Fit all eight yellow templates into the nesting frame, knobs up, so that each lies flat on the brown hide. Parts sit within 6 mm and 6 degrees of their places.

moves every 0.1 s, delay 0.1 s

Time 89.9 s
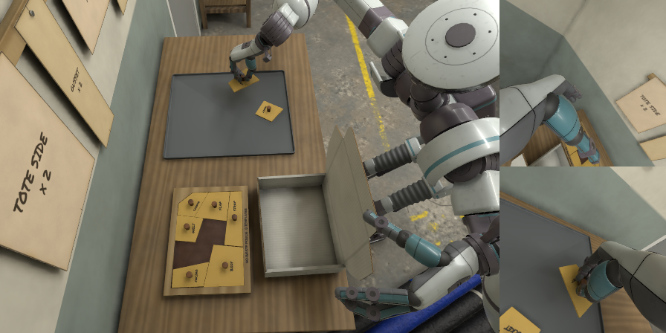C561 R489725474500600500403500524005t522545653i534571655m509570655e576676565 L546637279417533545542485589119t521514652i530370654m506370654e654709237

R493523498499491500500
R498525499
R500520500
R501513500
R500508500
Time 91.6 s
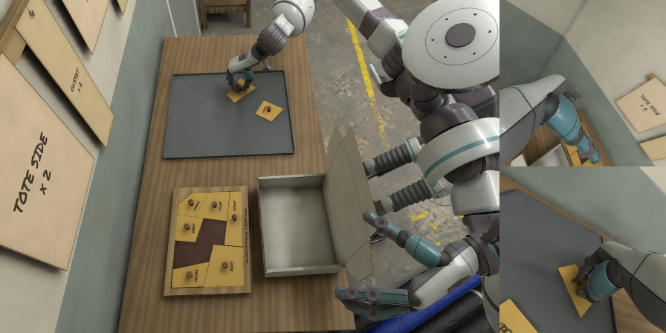C561 R488735474500600499402501519011t521542654i534574655m509573655e577680566 L546637279417533545542485589119t521514652i530370654m506370654e654709237

Rt500491500i500509500m500510500
Rt500490500i500510500m500510500
Rm500507500
hold
hold
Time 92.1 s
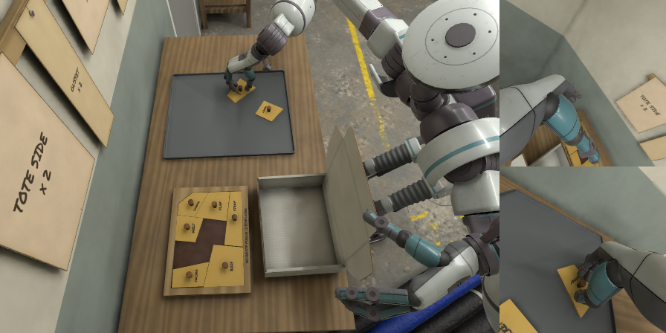C561 R488735474500600499402501519034t521531654i534585655m509585655e577680566 L546637279417533545542485589119t521514652i530370654m506370654e654709237

hold
R500491500
R500483500500501500500
R500481500500506501500
R501486500500512501500
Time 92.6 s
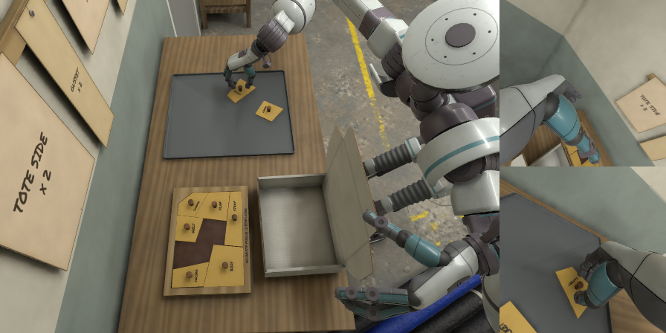C561 R488729474499600499403500525035t521531654i534586655m509586655e577678566 L546637279417532545542485589119t521514652i530370654m506370654e654709237

R501490499500516500500
R500491499501518500500e482486489
R499492499501518500500e480487487
R499492499501518499500e480488487
R499496500501518499500
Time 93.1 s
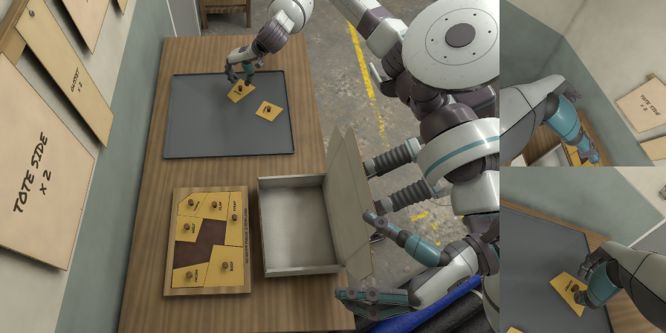C561 R488725474499600499416500554035t521531654i534586655m509586655e569673561 L546637279417533545542485589119t521514652i530370654m506370654e654709236

R498499500501516499500
R498508500501511499500
R499513499501506500500
R500511500501503500500
hold
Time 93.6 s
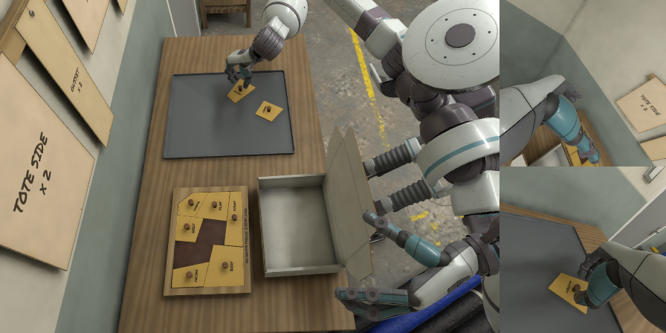C561 R487729474500600500425500566035t521531654i534586655m509586655e563672557 L546637279417533545542485589119t521514652i530370654m506370654e654709236

hold
hold
hold
R499507500t500504500i500497500m500497500
R499514500t500507500i500494500m500494500
R499516500i500494500m500494500
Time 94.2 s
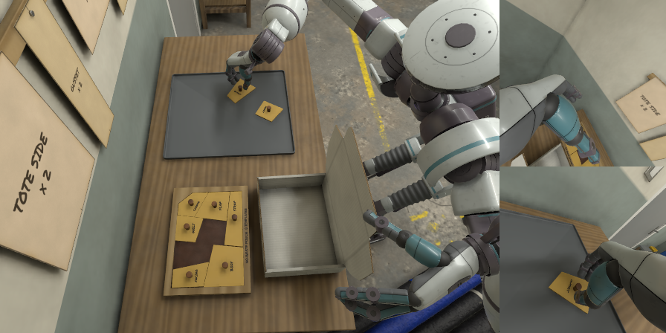C561 R487731474500600500425500566029t521534654i534583655m509583655e562673557 L546637279417532545542485589119t521514652i530370654m506370654e654709237

R500513500t500506500i500494500m500494500
R500509500t500505500i500494500m500494500
R500506500t500505500i500494500m500494500
Rt500505500i500494500m500494500
R500502500t500505500i500494500m500494500
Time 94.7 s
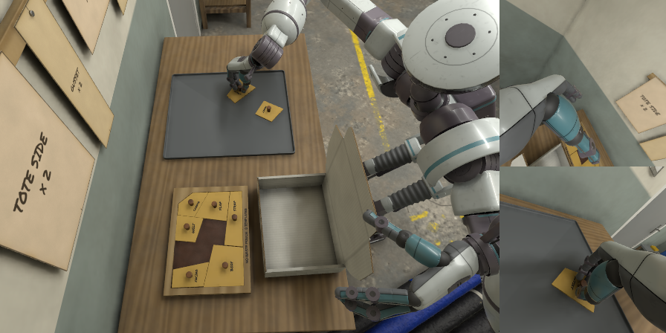C561 R487736474500600500425500566011t522542654i534573655m509573655e562675557 L546637279417533545542485589119t521514652i530370654m506370654e654709237

Rt500505499i500493499m500494499e501498501
Rt500501499i499493499m500499499
Rt500504498i499498499m500497498
Rt500505499
hold
R500499500
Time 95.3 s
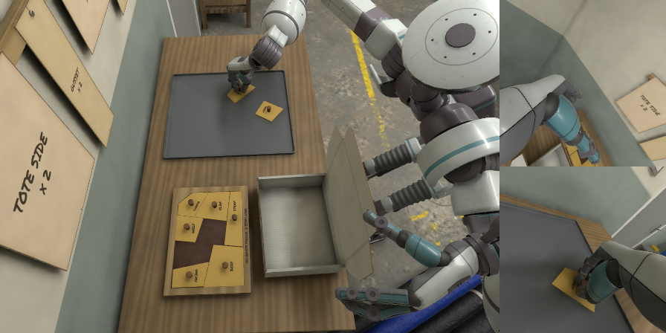C561 R487736474500600500425500566006t521543653i534569655m510570655e562674557 L546637279417533545542485589119t521514652i530370654m506370654e654709237

R500495500
R500488500
R500477500
R500470500e502489500
R500471499e501488499
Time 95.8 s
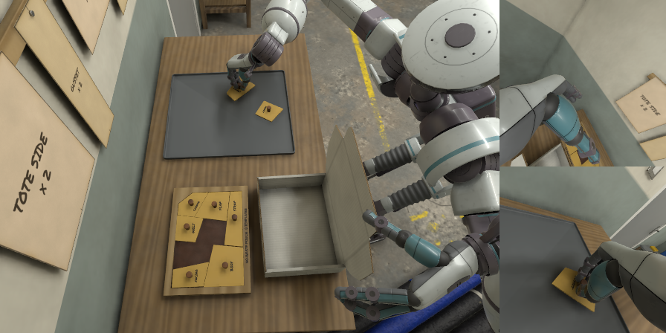C561 R487729474500600500425500566006t522544654i534570655m510570655e563672557 L546637279417533545542485589119t521514652i530370654m506370654e654709237

R500477499
R500487500
hold
hold
hold
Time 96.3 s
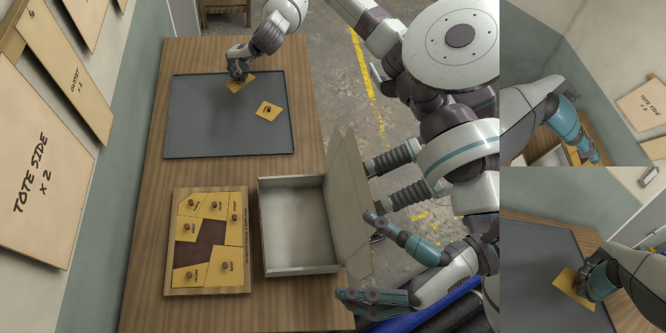C561 R487721474500600500425500566006t522544654i534570655m510570655e563670556 L546637279417533545542485589119t521514652i530370654m506370654e654709236

hold
R497500486500498500500
R494500471500494500500
R491500459500488500500e477490481
R490499454499484500500e478491481
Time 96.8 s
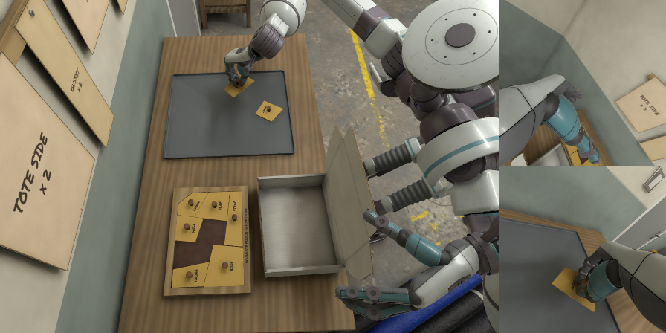C561 R485722464500600500419500559006t522544654i534570655m510570655e556668551 L546637279417533545542485589119t521514652i530370654m506370654e655708236

R490498453499481500500e479492481
R491499453499480500500e480493481
R490499453499480500500e480494480
R490499453499480500500e480496479
R490499452499480501500e481495479
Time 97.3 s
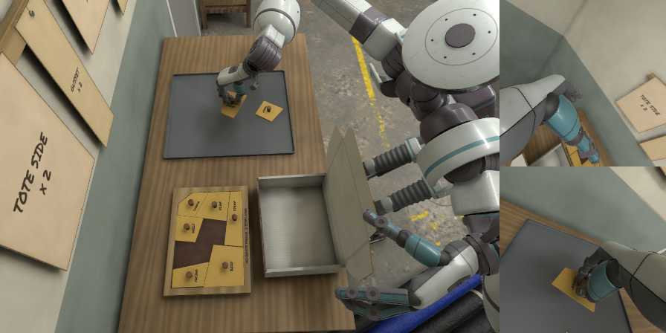C561 R480721439501600500404501528006t522544654i534570655m510570655e545664540 L546637279417533545542485589119t521514652i530370654m506370654e655708236

R490499453499480501500e481497478
R490499453499480500500e482497479
R490499453499480500500e482498478
R490499452498480500500e482499476
R490499452498480500500e483500477
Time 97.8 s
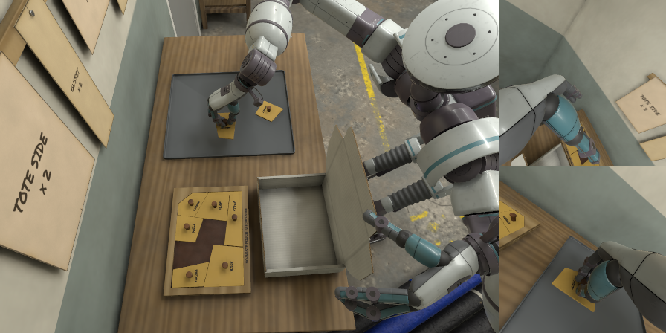C561 R475720414501600501400501492006t522544654i534570655m510570655e534662527 L546637279417533545542485589119t521514652i530370654m506370654e654708237

R490499453499480501500e483500475
R490499453499480501500e483500473
R490498452499480500500e483501472
R490499453498480500500e483505471
R490499453498480500500e484505471
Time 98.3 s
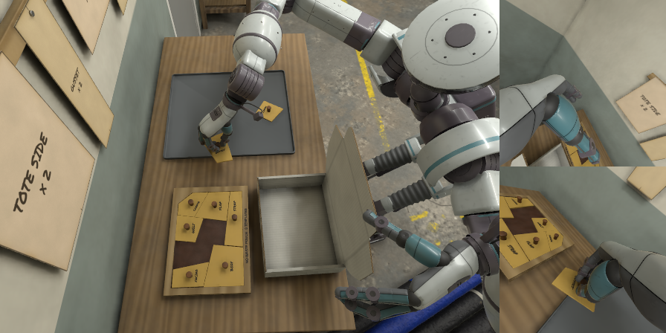C561 R469720389501600501410501457006t522544654i534570655m510570655e525662511 L546637279417533545542485589119t521514652i530370654m506370654e654708236

R489499453499480500500e484505468
R489499452499480501500e484507466
R490499452498480501500e485506464
R490498453498480500500
R490499453499480500500
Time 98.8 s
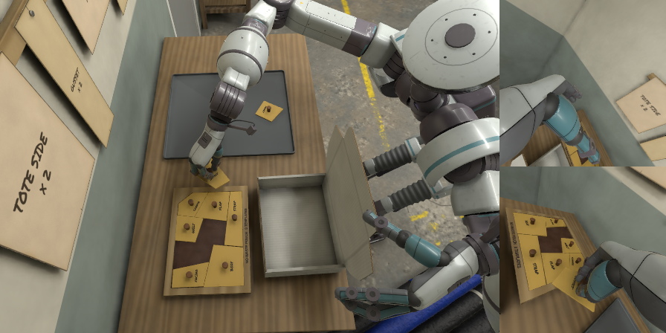C561 R464720365501600501430501428006t522544654i534570655m510570655e517665493 L546637279417533545542485589119t521514652i530370654m506370654e654708237

R489499453499480500500
R490500453499480500500e488513455
R490499453499481500500e491512455
R490499453499481501500e492513450
R490499453499480501500e494516446
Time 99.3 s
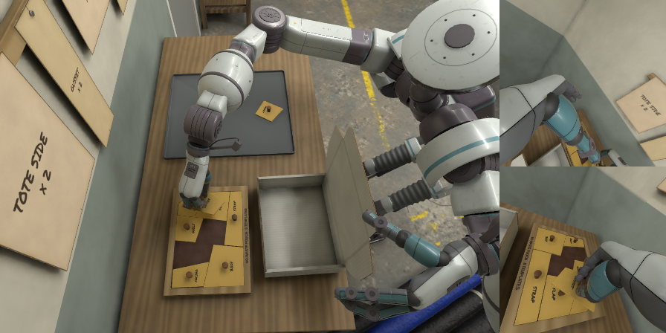C561 R459719340501600501460501408006t522544654i534570655m510570655e511671468 L546637279417533545542485589119t521514652i530370654m506370654e655708236

R491500453499480500500e497516442
R490501453499481500500e501516439
R490503453499481501500e505514434
R491512453500484501500e510514430
R491518456500489501500e514513433
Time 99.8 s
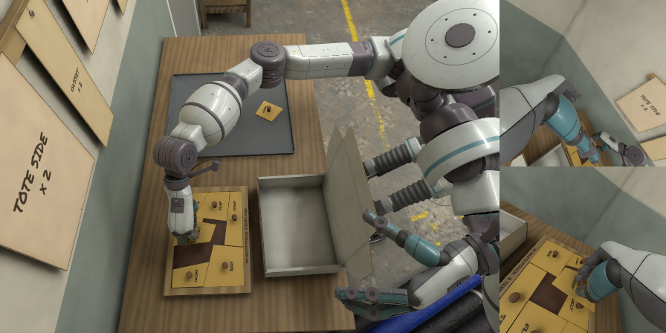C561 R454721315502600501494501400006t522544654i534570655m510570655e512679433 L546637280417533545542485589119t521514652i530370654m506370654e654708236

R494525472500495501500e510514458
R497526489e504514487
R498517500e500509503
hold
R500499501
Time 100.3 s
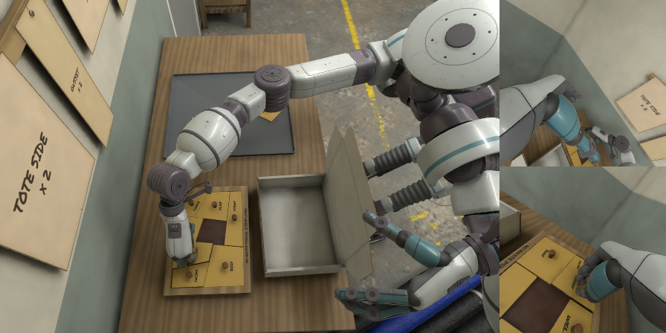C561 R452730308501600501498501400006t522544654i534570655m510570655e515685423 L545637280417533545542485589119t521514652i530370654m506370654e654709237

hold
hold
hold
hold
hold
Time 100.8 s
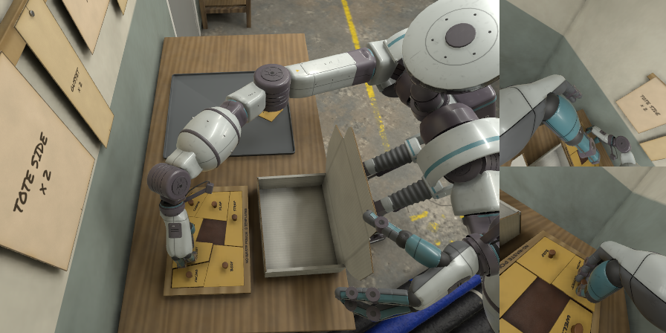C561 R452730308501600501498501400006t522544654i534570655m510570655e515685423 L546637280417533545542485589119t521514652i530370654m506370654e654709237

R499500500500499500500
R499501500500498500500
R499502500
R500504501
R500505501
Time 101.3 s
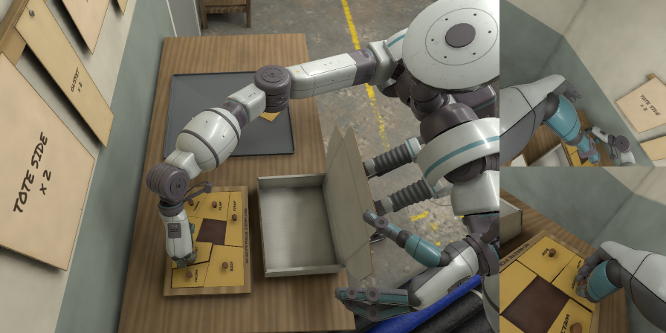C561 R452731308501600501500501400006t522544654i534570655m510570655e515685422 L546637279417533545542485589119t521514652i530370654m506370654e654709237

R500505500
R500504499
hold
R499501499
R499501499
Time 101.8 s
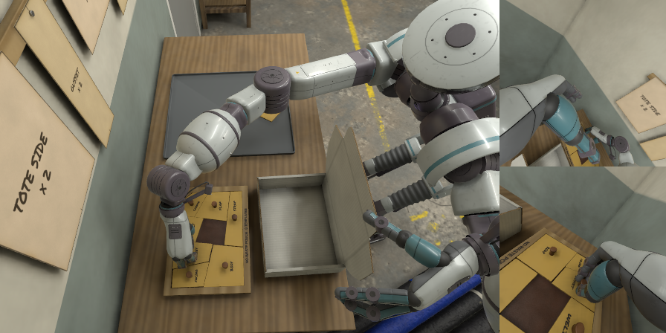C561 R452733308501600501500501400006t522544654i534570655m510570655e515686422 L546637279417533545542485589119t521514652i530370654m506370654e654709237

hold
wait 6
Rt500502499i500499500m500499500
Rt500499500i500499500m500499500
R499499500i500501500m500501500
Rt500499500
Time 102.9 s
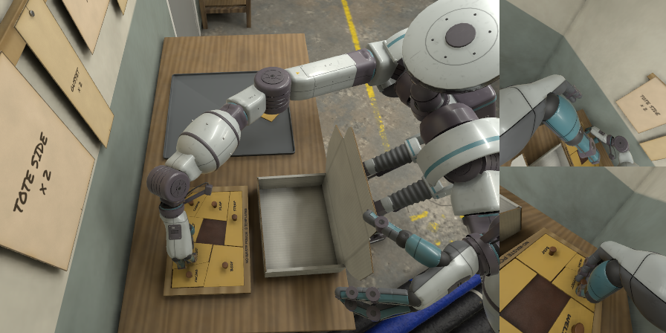C561 R452733308501600501500501400007t522543654i534570655m510571655e515686421 L546637279417533545542485589119t521514652i530370654m506370654e654709237

R500499500t500499500i500502500m500502500
R500499500t500499500
R500498500t500495500i500506500m500505500
Rt500493500i500508500m500508500
Rt500491499i499511499m500510499
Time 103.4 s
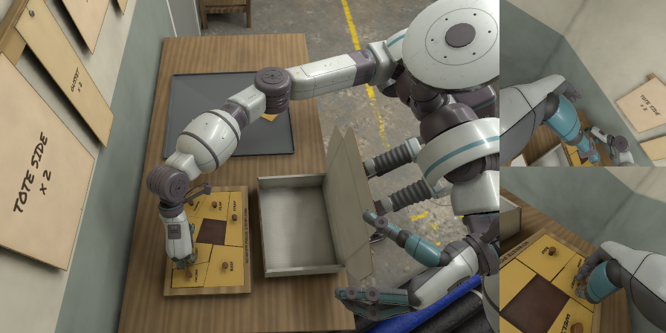C561 R451732308501600501500501400018t522538654i534577655m510577655e515686421 L546637279417533545542485589119t521514652i530370654m506370654e654709237

Rt500492500i499509500m500509500
Ri500506500
Ri500502500
hold
hold
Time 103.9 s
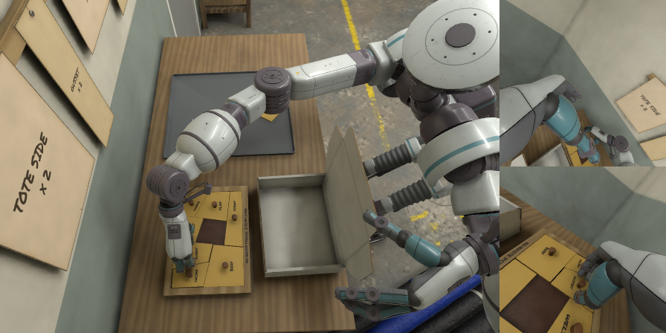C561 R451732308501600501500501400035t522530654i533585655m510585655e515686421 L546637279417533545542485589119t521514652i530370654m506370654e654709237

R500491500
R501480501
R503465506498500503500e495481517
R506457513496499507500e491478537
R511460524494499510500m499500500e488482559
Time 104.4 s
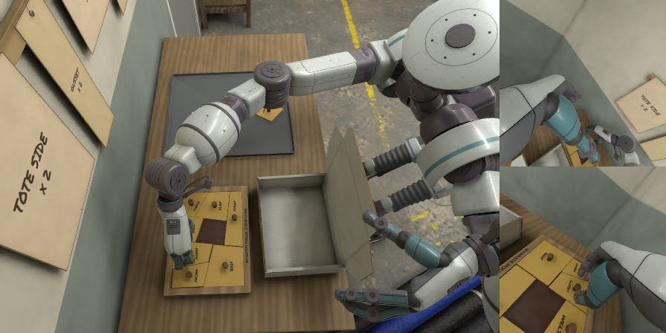C561 R452720310496600499500499400035t522530654i533585655m510585655e514680428 L546637279417532545542485589119t521513652i530370654m506370654e654709237

R516470532493498512500e489489571
R519480541493498514500e492493579
R522484547492497515500e497495583
R526490552492497514500e503500586
R527494555493497513500e508503581
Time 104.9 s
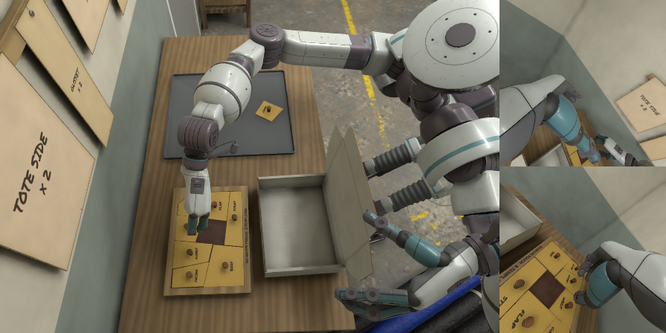C561 R464708333468593484507485401035t522530654i533585655m509585655e511675469 L546637279417532545543485589119t521514652i530370654m506370654e654709237

R526497555494497512500e513504576
R525499555496497509500e516504568
R525502554498497506500e519506564
R525502554499497504500e521506558
R524501553500497502500e523507555
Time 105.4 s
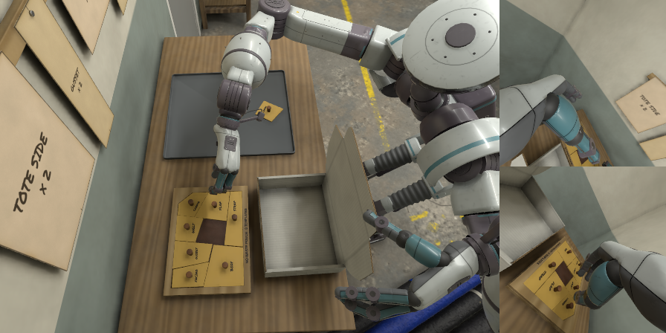C561 R475707358456587476514480403035t522530654i533585655m509585655e519677505 L546637279417532545543485589119t521514652i530370654m506370654e654709237

R524501554501498501500e525506551
R524502554502498500500e527504548
R523501553502497500500e530503548
R523501553502497499500e533504548
R523501554502497499500e535503544
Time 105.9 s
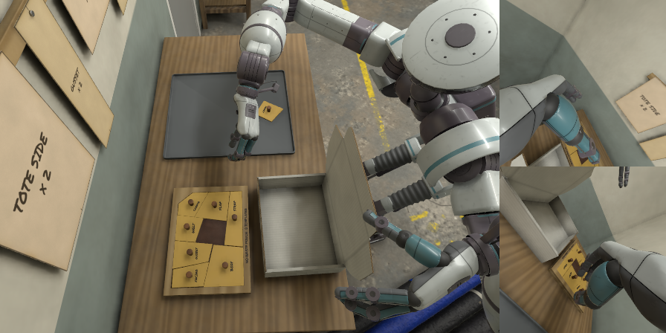C561 R488708386456586476519482403035t522530654i533585655m509585655e534680531 L546637279417532545542485589119t521514652i530370654m506370654e654709237

R523501554503498498500
R523501553504498496500
R523501552505497493500
R522501552506497491500e533500528
R521502552508497489500e530498524
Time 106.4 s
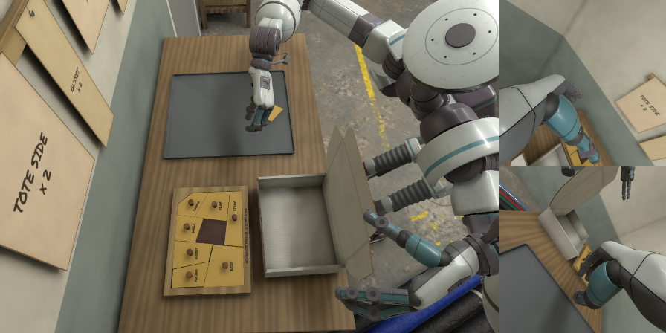C561 R501708414463591479522487403035t522530654i533585655m509585655e554682551 L546637279417532545542485589119t521514652i530370654m506370654e654709237

R521505552509497486500e526499519
R520510551510497484500e523503517
R519515549510497483500e519501512
R516524544510497482500
R513534536510498484500
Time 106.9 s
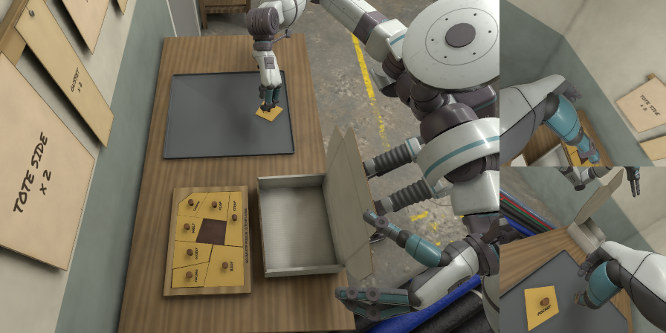C561 R512715440488599493525496403035t522530654i533585655m509585655e566682560 L546636279417532545542485589119t521514652i530370654m506370654e654709237

R509539525508498488500
R504535513504499493500
R501524505
R500511501501500499500
hold
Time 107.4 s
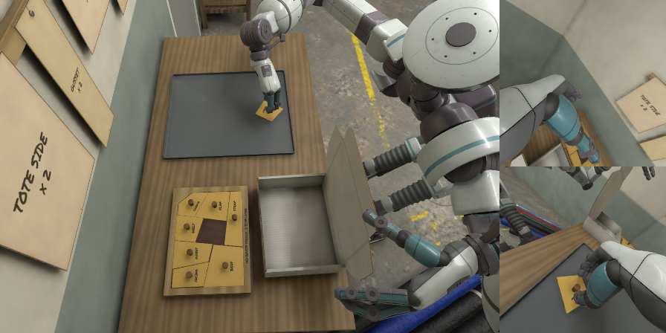C561 R516729447500600499526499403035t522530654i533585655m509585655e568686562 L546637280417533545542485589119t521514652i530370654m506370654e654709237

hold
hold
hold
R500507500t500505500i500497500m500496500
R500513500t500506500i500495500m500494500
R500515500t500506500
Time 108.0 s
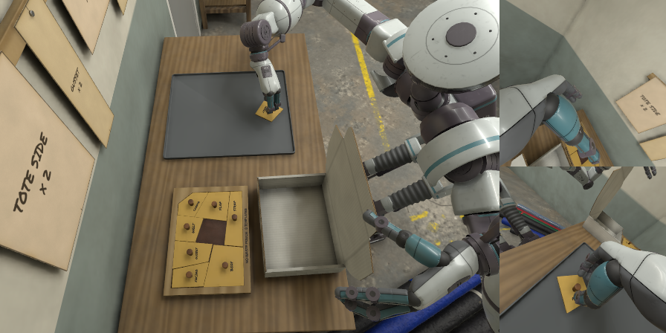C561 R516731447500600500526500403031t522533654i533584655m509583655e568687562 L546637279417533545542485589119t521514652i530370654m506370654e654709237

R500513500t499505500i500495500m500494500
R500509500t499505500i500495500m500494500
R500506500t500505500i500495500m500494500
Rt500506500i500495500m500494500
R500502500t500506500i500495500m500494500
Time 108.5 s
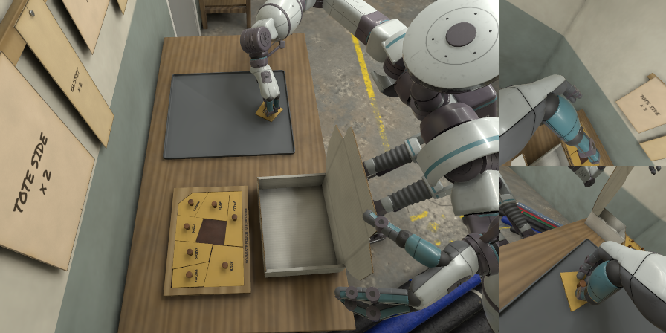C561 R515736447500600500526500403012t521542654i533575655m509573655e569688562 L546637279417533545542485589119t521514652i530370654m506370654e654709237

Rt500506500i500495500m500494500
Rt500501500i500494500m500494500
Rt500503499i500498499m500499499
Rt500505498m500499498
Rt500508498i499497499m500498498
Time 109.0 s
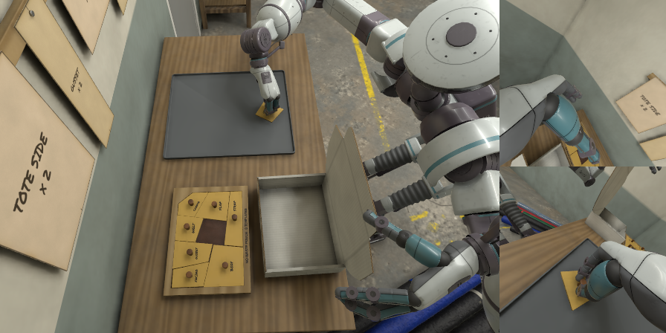C561 R515736447500600500526500403006t521544654i534572655m509568655e569688562 L546637279417533545542485589119t521514652i530370654m506370654e654709237

R500500500
R500495500
R500488500e499494499
R500477500e500491501
R500470500
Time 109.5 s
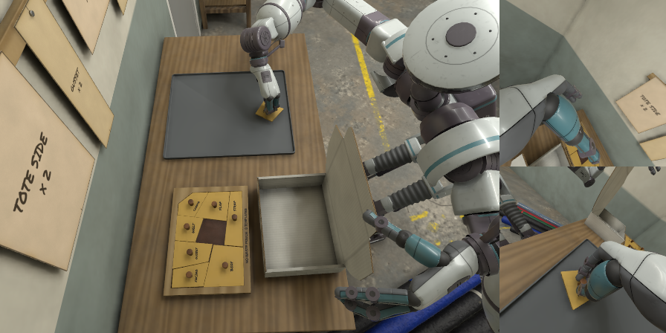C561 R515733447500600500526500403004t521546654i534572655m509569655e568686562 L546637279417533545542485589119t521514652i530370654m506370654e654709237

R500471500
R500476500
R500488500
R500496500
hold
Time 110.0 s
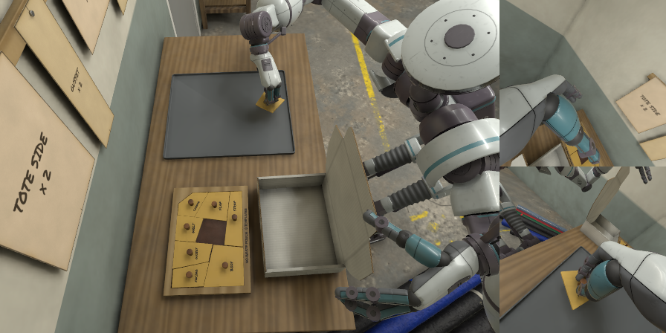C561 R515722447500600500526500403004t521546654i534572655m509569655e567684561 L546637279417533545542485589119t521514652i530370654m506370654e654709236

hold
hold
R496494490500504500500
R492488479500508500500
R490485473500513500500
R489485472500517500500
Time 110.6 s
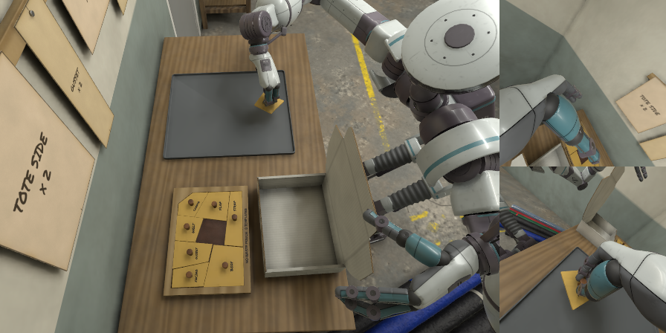C561 R513718442500600500519500402004t521546654i534572655m509568655e563683558 L546637280417533545542485589119t521514652i530370654m506370654e655708236

R490485473500519500500e487489490
R490486474500519500500e488487491
R490486473500520500500t502505499
R489488472500520500500
R489488471500520500500
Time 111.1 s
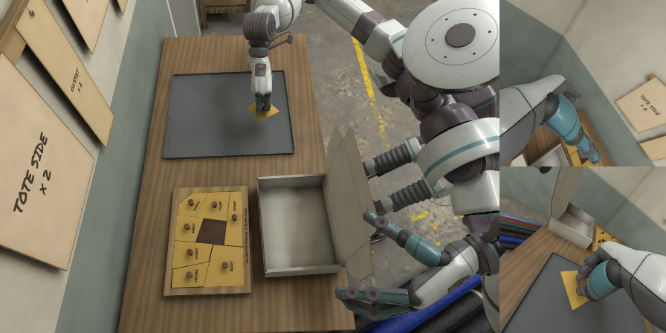C561 R507710426501600501481501402004t522546654i534572655m509568655e555677552 L546637279417533545542485589119t521514652i530370654m506370654e654709237

R489490471499520501500
R489491471499520501500
R489492471500520500500
R489493470500520500500e480483478
R488496470500520501500e480481475
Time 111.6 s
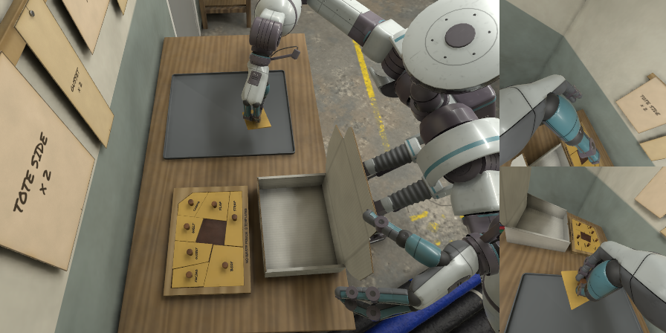C561 R502706412502600500450501413004t522546654i534572655m509568654e544670541 L546637280417533545542485589119t521514652i530370654m506370654e654709237

R488497470500519501500
R489498470500520501500
R488499469500520501500
R488501469500520500500
R488503469500520500500t500506498m500498500
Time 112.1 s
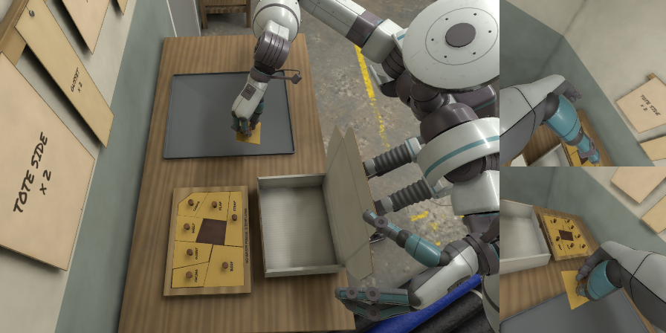C561 R495705395502600499421501439004t522546654i534572655m509568654e533663525 L546637279417533545542485589119t521514652i530370654m506370654e654709237

R489503470500520501500e480486462
R489504470500520501500e481486460
R489505470500520501500e482486457
R488507470500520500500
R488507470500520500500
